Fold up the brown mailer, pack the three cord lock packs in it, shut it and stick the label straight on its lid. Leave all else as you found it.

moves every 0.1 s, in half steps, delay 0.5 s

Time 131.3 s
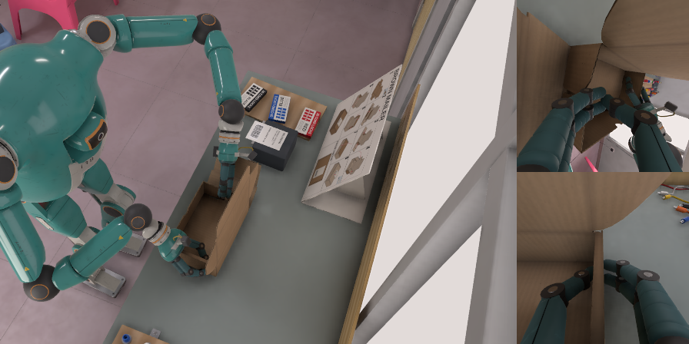C558 R482833379572562468464493407004t500484646i512506644m488505644e381824362 L496820431494564424488424437000t500506645i512496646m488498645e477773546

R499538495477510496500i500483491
R499538495473510499500
R499538495473512499500
R499540495477512496500
R499542495480512495500
R499544495
hold
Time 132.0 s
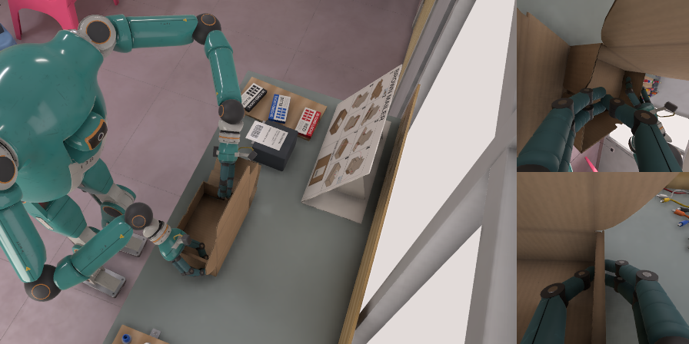C558 R482833379571561465466487407003t500484646i512506644m488503644e383824362 L496820431494564424488424437000t500506645i512496646m488498645e477773546

hold
L501480498
R499540495490512494500 L500456496503502499500t500502500i500498500m500495501
R500534500492510493500t500532482i500483491m500488493 L501440489515512490500t500513501i500488500m500487501
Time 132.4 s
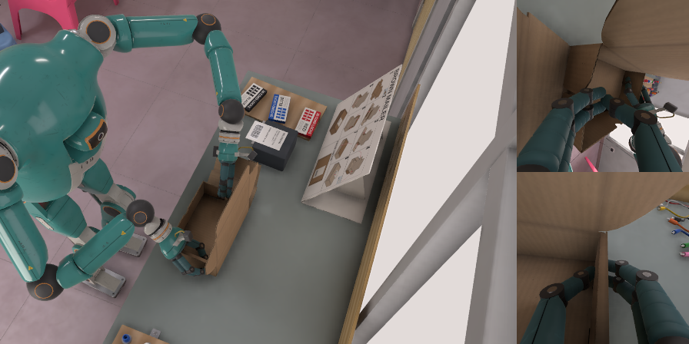C558 R482833379570560461468479408004t500483646i512506644m488502643e384824362 L496820432494564424488424437000t500506645i512496646m488497645e477773546

R502528501492506493500t500530483i500483491m500488493 L502438485530522480500t500522501i500483500m500481501
R501522498491506495500t500529484i500483492 L502446480543528474500t500521500i500479500m500480500
R503516499491504495500m500488493 L503458486546530471500t500513500m500486500
R503512499493502496500 L508474502538522478500
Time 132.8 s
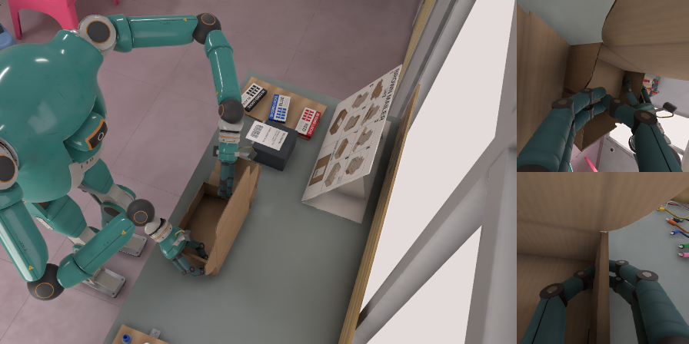C558 R482833378569561460467478408004t500484646i512507645m488502643e384824363 L495817432494565424488424436000t500505645i512496646m488496646e478771546

R503506499494502499500t500528485i500483492 L514488520529512486500
R504504500496502500500 L519500536519504490500
R503502499 L520506541514500492500
R499502495 L520508546513496494500
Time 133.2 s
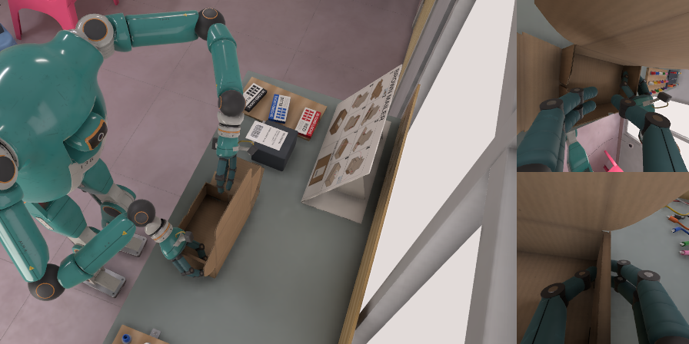C558 R482833378568562461467479408004t500485646i512508645m488504644e384824362 L495805429494582443466444424032t500526645i512478646m488477646e482757533

R495502488 L520508546512496495500e494484522
R492502477 L520508546512496495500
R488504472e480490479 L520508546512496495500
R487504470 L521508544514496496500
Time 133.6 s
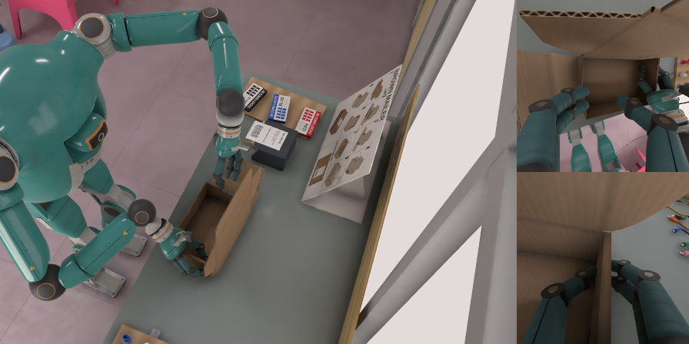C558 R483833379568563462468479408004t500486646i512509645m488504644e385824363 L498803435500592460455464418040t500529646i512473646m488472646e482752531

R488504472 L521510544514496496500
R490504478 L520510546512496495500
R494504483 L520512546509498496500
R496506491 L517528542
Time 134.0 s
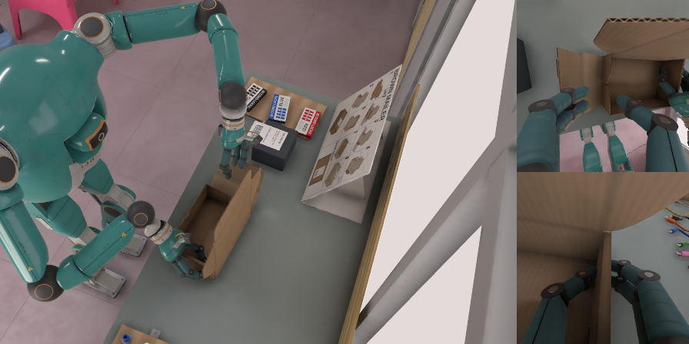C558 R481833375568562461467479408004t500486646i512509645m488504644e382823360 L503804445505595468456473414040t500529646i512472646m488472646e481748536

L514544536499500502500
L509554521492502502500
R500506500 L503554506488504505500
R500506500498498499500 L498546499490504506500
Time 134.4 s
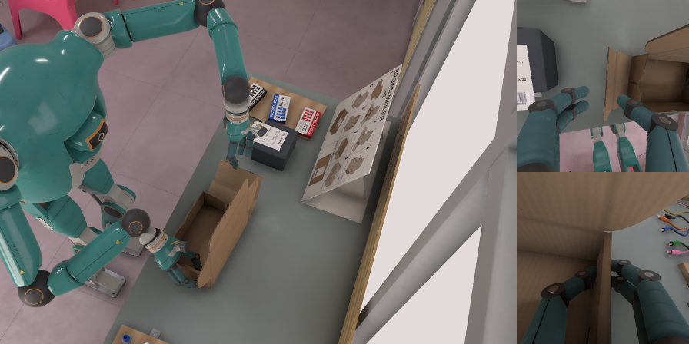C558 R479833370568562461466479408004t500486646i512509645m488504644e378821357 L507805455509597477458483411040t500529646i512472646m488472646e480747540

L498532496491502504500
L498518496
hold
hold
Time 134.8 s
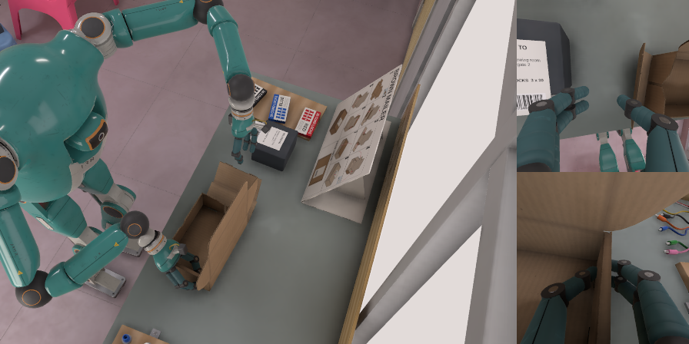C558 R479833369568562461466479408004t500486646i512509645m488504644e378821357 L510814461508596474457480412040t500529646i512472646m488472646e479753546

hold
hold
L500498500
hold
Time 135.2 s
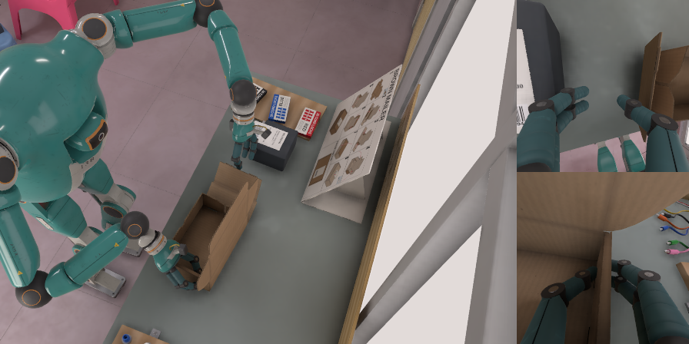C558 R479833369568562461467479408004t500486646i512509645m488504644e378821357 L509820460505595469456474414040t500529646i512472646m488472646e478756547

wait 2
L501504487489506507500
L499510469476512514500
L499518453463518520500
L497520441451520525500
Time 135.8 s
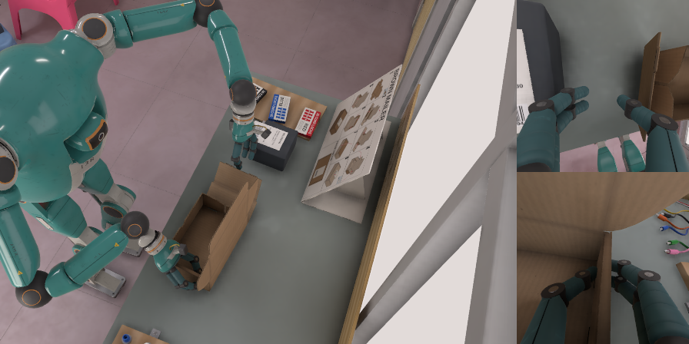C558 R479833369568562461467479408004t500486646i512509645m488504644e378821357 L509820460505595469456474414040t500529646i512472646m488472646e478756547

L493508439447520528500
L487492442451518525500
L481480441461514517500
L472476440475510507500
